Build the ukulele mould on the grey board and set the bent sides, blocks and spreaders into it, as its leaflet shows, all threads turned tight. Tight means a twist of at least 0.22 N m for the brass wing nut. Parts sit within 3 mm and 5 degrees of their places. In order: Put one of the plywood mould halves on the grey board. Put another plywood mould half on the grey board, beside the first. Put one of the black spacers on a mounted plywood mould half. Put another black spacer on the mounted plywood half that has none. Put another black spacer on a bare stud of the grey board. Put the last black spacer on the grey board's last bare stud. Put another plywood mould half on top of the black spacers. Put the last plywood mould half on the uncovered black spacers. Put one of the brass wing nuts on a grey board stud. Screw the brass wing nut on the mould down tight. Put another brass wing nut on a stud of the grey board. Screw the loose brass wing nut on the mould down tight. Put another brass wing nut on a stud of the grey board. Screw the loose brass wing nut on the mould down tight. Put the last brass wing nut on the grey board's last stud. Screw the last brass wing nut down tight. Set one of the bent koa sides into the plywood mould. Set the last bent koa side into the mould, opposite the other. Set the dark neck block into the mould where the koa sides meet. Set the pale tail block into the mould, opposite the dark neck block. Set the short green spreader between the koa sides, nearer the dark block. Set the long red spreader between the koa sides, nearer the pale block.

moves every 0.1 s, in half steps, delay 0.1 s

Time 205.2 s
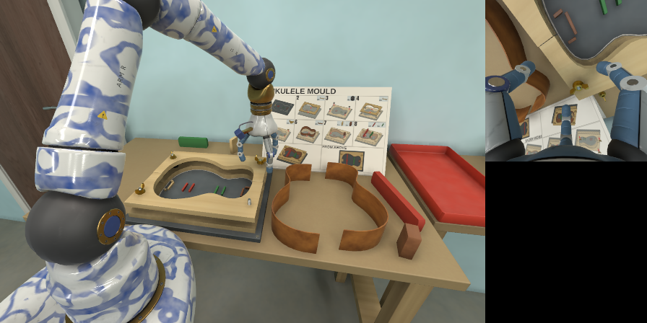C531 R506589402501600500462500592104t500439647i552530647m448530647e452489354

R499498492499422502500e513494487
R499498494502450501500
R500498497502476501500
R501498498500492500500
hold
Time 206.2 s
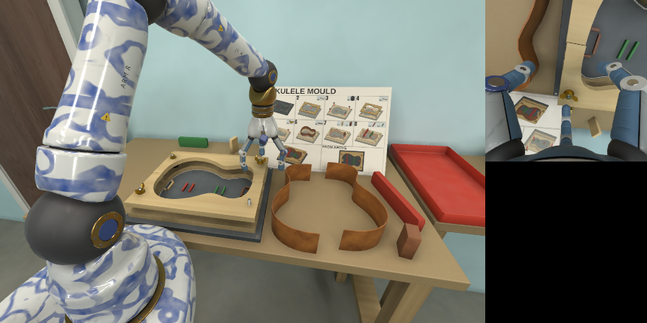C531 R507591400500600500416500554104t500439647i552530647m448530647e456488351

R510510493
R518504486
R517500478
R511498473
R502500471
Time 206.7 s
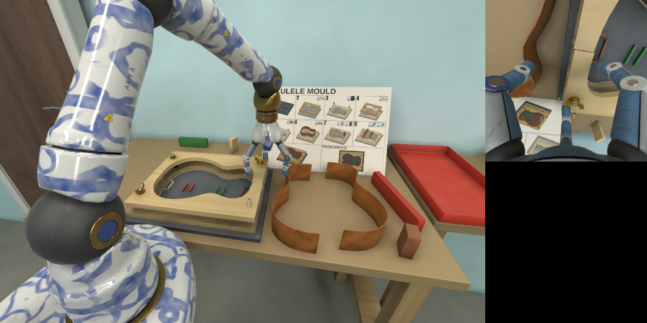C531 R510593397500600500416500554104t500439647i552530647m448530647e458488351

R494500472
R484500475
R477500480m505497501
R474498488m506497501
R472498496m507498501
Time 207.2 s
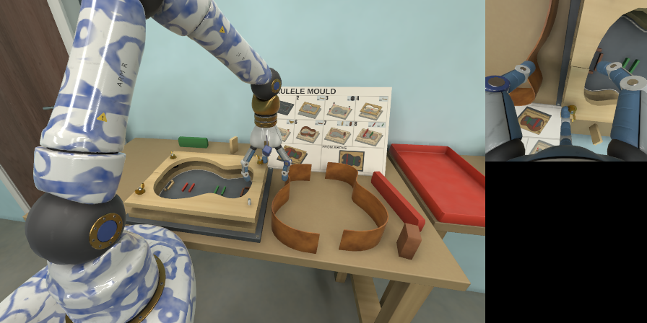C531 R507594391500600501416500554107t500439647i552530647m443531646e456485347

R472500506m507499501
R472500516m505501500
R480500523m504503500
R486500527
R497502530m500506500
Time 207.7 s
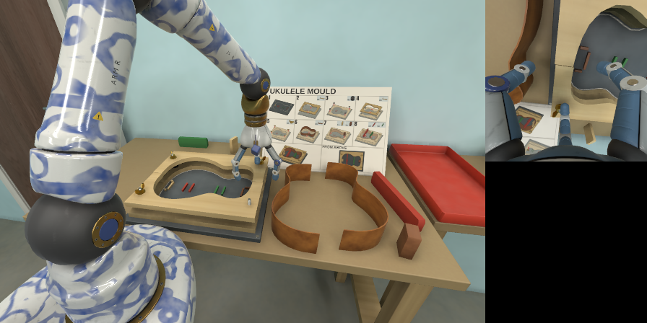C531 R501593393500600501416500554101t500439647i552530647m451526647e453484346

R505502529m498506500
R516502525m495506500
R523500520m493505499
R527500511m492504499
R530500503m492503499
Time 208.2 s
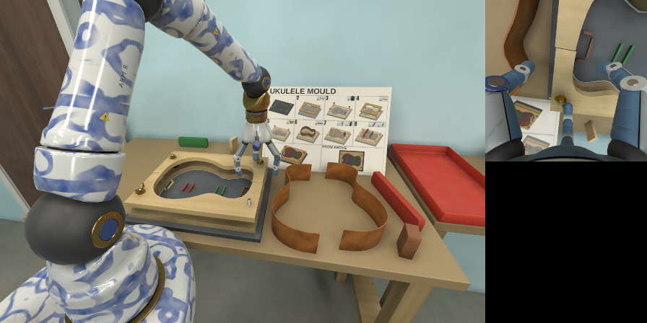C531 R503594399500600500415500553102t500439647i552530647m454532647e455487351

R530500493m493501499
R527500485m494500499
R520500477m495497500
R512500471m497495500e498494493
R502500471m500493501
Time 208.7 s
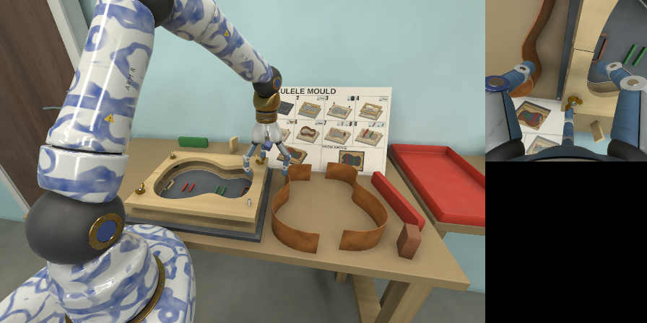C531 R509594398500600500415500553109t500439647i552530647m445539645e458488351

R494500472m502491501
R485500473m504489501
R479498479m506490501
R473500486m509492501
R471500495m509494501
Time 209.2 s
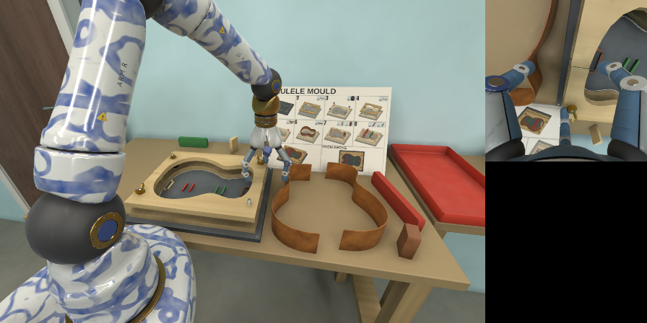C531 R508594391500600501416500554108t500439647i552530647m440529646e456485347

R472500506m508498501
R475498516m507501501
R480500523m506504501
R486500527m504506501
R495502529m502508501
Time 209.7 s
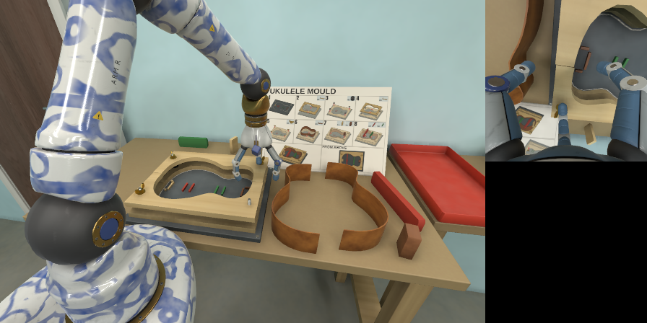C531 R501594393500600501416500554101t500439647i552530647m450521647e453484347

R505502529m498507500
R515502527m496509500
R521502521m493509499
R527502514m490508499
R532500504m489505499
